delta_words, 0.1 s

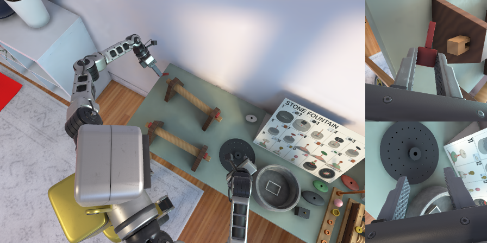R 271 935 163, 26 82 51, 64 -54 54, 48. L -96 1054 666, 56 74 -37, 38 -63 -68, 25. Base. Camera 1141, 3 94 35, 100 -3 0

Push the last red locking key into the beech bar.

R right 0 L left 2 up 10 near 7 tipnear 8 ccw 9 tipleft 4 close 25 B500500500
